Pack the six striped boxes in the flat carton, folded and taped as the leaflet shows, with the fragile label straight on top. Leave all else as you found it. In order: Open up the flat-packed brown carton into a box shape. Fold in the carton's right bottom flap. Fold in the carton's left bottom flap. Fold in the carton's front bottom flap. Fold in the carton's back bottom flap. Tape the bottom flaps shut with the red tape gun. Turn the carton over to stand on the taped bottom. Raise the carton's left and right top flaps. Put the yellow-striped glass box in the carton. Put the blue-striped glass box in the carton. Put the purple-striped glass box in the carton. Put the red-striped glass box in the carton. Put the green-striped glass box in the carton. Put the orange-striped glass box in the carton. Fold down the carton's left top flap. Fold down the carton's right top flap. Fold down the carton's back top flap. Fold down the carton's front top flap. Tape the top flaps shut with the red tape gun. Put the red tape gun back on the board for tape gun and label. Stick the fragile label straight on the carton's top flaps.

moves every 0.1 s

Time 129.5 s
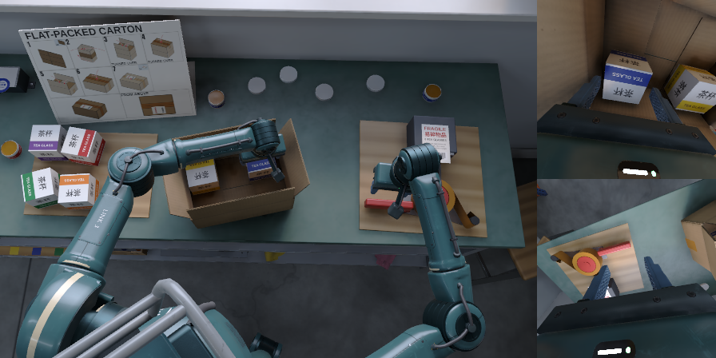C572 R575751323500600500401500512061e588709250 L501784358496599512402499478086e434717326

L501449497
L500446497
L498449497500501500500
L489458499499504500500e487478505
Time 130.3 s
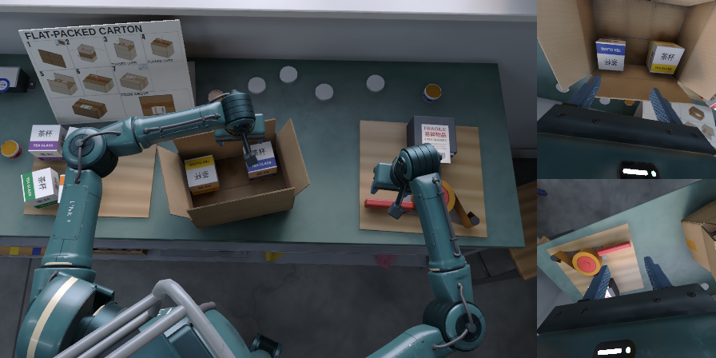C572 R575751323500600500401500512061e588709250 L487753358498599512400499495086e415703331

L446500508500518500500
L446500507499518500500
L446501507499518500500
L446501507499518500500e450498485
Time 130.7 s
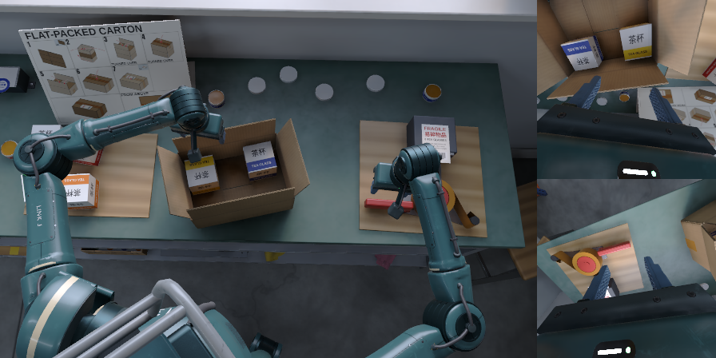C572 R575751323500600500401500512061e588709250 L463753361502599512402499522086e392704328

L446500508499518500500e454496483
L446499508499518500500
L446500507499518500500
L446500507500517500500
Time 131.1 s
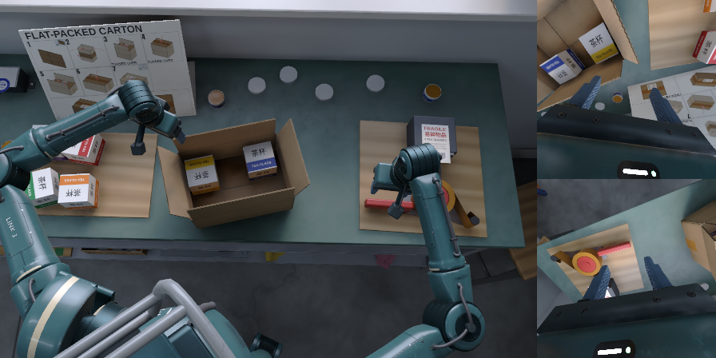C572 R575751323500600500401500512061e588710250 L440753365506599511412500547086e373703319

L447501507500517500500
L446502507499518500500
L446504507499518500500
L447508506500518500500
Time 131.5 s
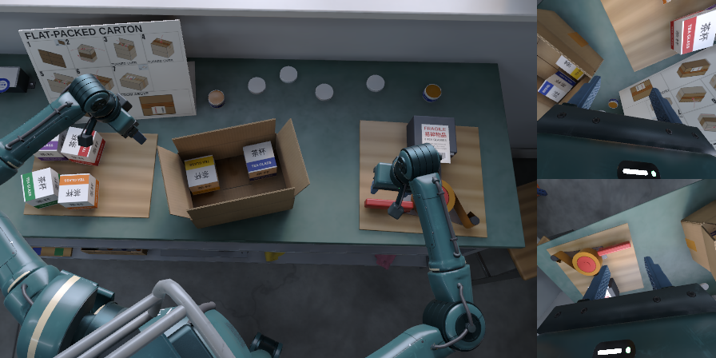C572 R575751323500600500401500512061e588710250 L417754367509599509427500568086e360703309

L448512506500518500500
L449516505500517500500e484499482
L449518506500517499500e486498483
L448519505500517499500e489499486
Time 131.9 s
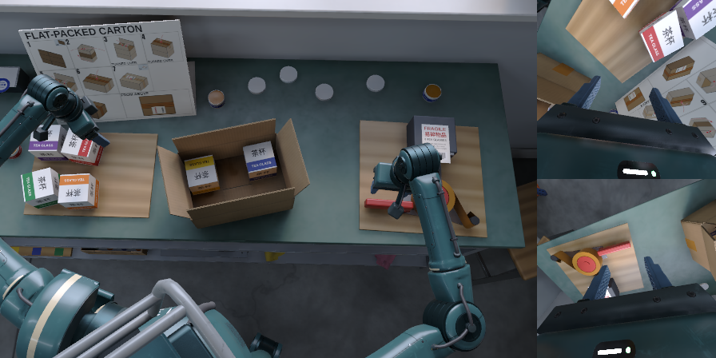C572 R575751323500600500401500512061e588709250 L394760370511599507446500584086e352703300

L449519505500517500500
L450518505500517500500
L449518505500518500500
L449518505500517500500
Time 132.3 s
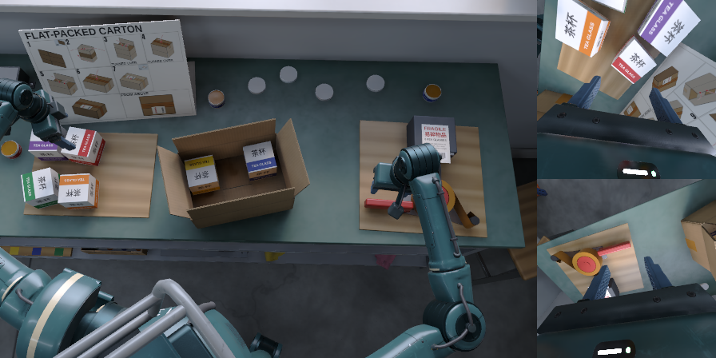C572 R575751323500600500401500512061e588709250 L375767372513599504466500594086e350704297

L449518505500517500500
L452518505500517500500
L456516505500515500500
L466512504500511500500
